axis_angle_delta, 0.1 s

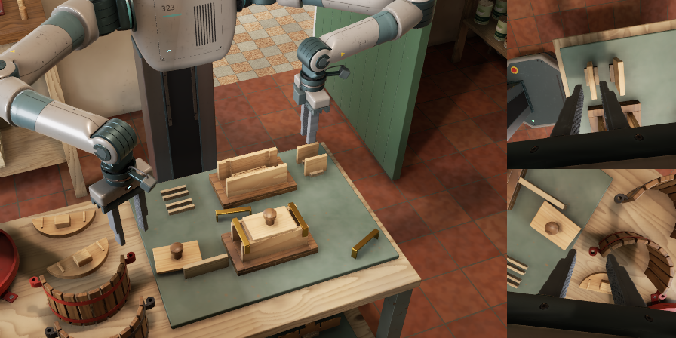R 679 -313 180, 0 0 -100, 39 -92 0, 50. L 437 230 108, 0 0 -100, 100 -1 0, 28. Base. Camera 1673 -407 1247, -69 26 -68, 36 93 0

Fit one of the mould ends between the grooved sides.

right position: 0.0 0.0 0.0
left position: 0.0 0.0 -0.4
base: 0.0 0.0 0.0
